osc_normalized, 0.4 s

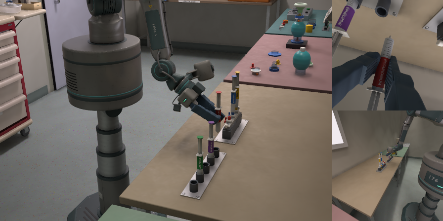R 55 -696 134, 41 -68 -60, 86 51 1, 15. Base. Camera -852 -1639 720, 54 74 -39, 80 -60 -3

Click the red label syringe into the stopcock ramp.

[0.512, 0.315, 0.171, 0.001, 0.006, 0.046, 0.82, 0.000, 0.000, 0.000]
